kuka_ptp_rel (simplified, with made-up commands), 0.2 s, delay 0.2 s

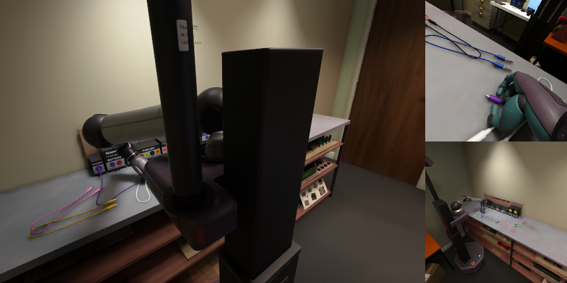R joints -41 101 -66 54 53 92 165, 540 42 -4, 9 -33 -94, -96 -27 0, 10, tips 17 29 106, 18 65 107, 6 43 74, -10 40 66, -21 39 59. Torso joints 807. Base. Camera -311 278 515, 76 -53 -38, -59 -81 -3

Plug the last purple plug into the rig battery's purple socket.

PTP_REL {A1 0.03, A2 0.00, A3 0.00, A4 -0.06, A5 -0.01, A6 0.03, A7 0.01}
GRIP(3.8)
SET_thumb({thumb_x 0.2, thumb_y 4.5, thumb_z 0.3})
SET_index({index_x 0.8, index_y -3.6, index_z 0.7})
